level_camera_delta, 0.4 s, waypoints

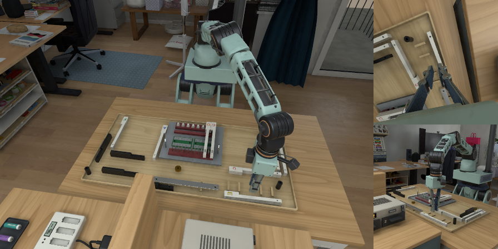R 233 697 454, 0 100 1, -22 1 -98, 16. Base. Camera 779, 0 68 74, 100 0 0

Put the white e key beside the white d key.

R510520483498490500500 B500500500
